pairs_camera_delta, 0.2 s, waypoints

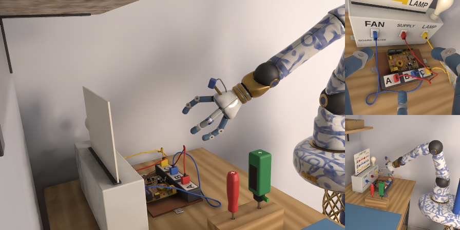R 71 32 895, -79 58 20, 12 -17 98, 100, tips 0 -58 147, 50 29 147, -50 29 147. Base. Camera 520, -6 -96 -26

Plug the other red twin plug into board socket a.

done
